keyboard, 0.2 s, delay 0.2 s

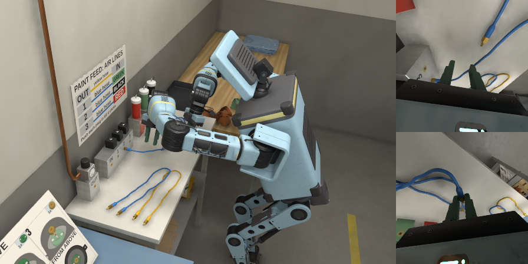R 34 992 1388, -23 95 -23, 49 -9 -87, 13. L -137 993 1322, -14 95 -29, 90 0 -44, 34. Base. Camera 1059, 5 57 82, 100 -8 0

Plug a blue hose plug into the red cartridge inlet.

R> x13
